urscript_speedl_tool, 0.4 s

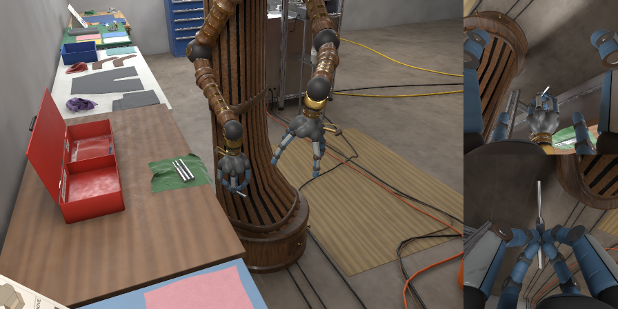R -17 889 1215, -1 100 0, 100 1 -6, 13, tips 0 -17 176, 16 1 177, 2 16 176, -16 -1 177. L 235 686 1135, -17 98 6, 41 12 -90, 195, tips 0 109 179, 110 0 179, 0 -110 179, -110 0 179. Base. Camera 1599, -2 51 86, 100 3 0

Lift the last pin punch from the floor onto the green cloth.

speedl(in_tool([-0.023, 0.005, -0.177, 0.00, 0.00, 0.32]), a=5) # right
rq_move(255) # right
set_thumb([0.000, 0.000, 0.000]) # right
set_index([0.000, 0.000, 0.000]) # right
set_middle([0.000, 0.000, 0.000]) # right
set_ring([0.000, 0.000, 0.000]) # right
speedl(in_tool([0.000, 0.000, 0.000, 0.00, 0.00, 0.00]), a=5) # left
rq_move(0) # left
set_thumb([0.000, 0.000, 0.000]) # left
set_index([0.000, 0.000, 0.000]) # left
set_middle([0.000, 0.000, 0.000]) # left
set_ring([0.000, 0.000, 0.000]) # left
set_base([0.000, 0.000, 0.000])
